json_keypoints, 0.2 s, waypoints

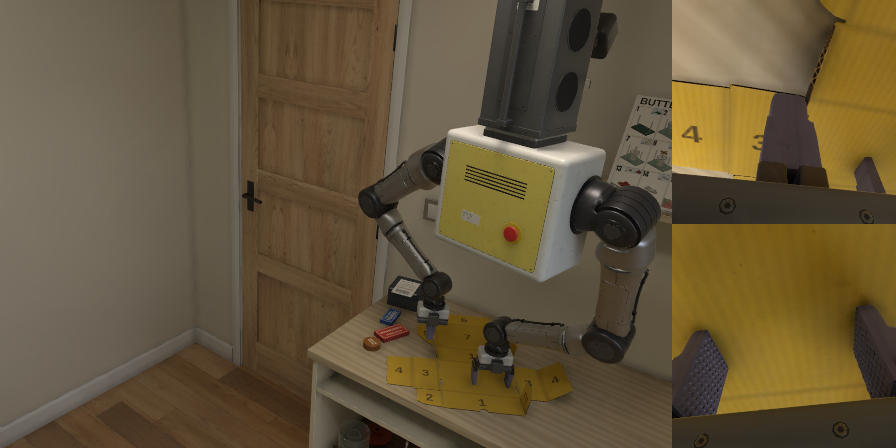R 191 76 15, 0 0 -100, 71 -71 0, 89. L 151 293 79, 0 1 -100, 70 -71 -1, 0. Base. Camera -1137 -660 1076, 62 69 -38, 76 -65 6
{"right": {"points": [191.2, 76.3, 134.8, 152.7, 115.0, 14.8, 229.8, 37.6, 14.8]}, "left": {"points": [151.7, 292.0, 198.9, 158.3, 285.5, 78.8, 144.3, 299.8, 79.0]}, "base": [0.0, 0.0, 0.000]}

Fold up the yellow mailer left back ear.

{"right": {"points": [192.0, 74.0, 126.3, 153.6, 112.7, 6.2, 230.8, 35.1, 6.4]}, "left": {"points": [173.1, 269.6, 196.2, 180.3, 262.4, 76.2, 165.9, 277.0, 76.3]}, "base": [0.0, 0.1, 0.000]}
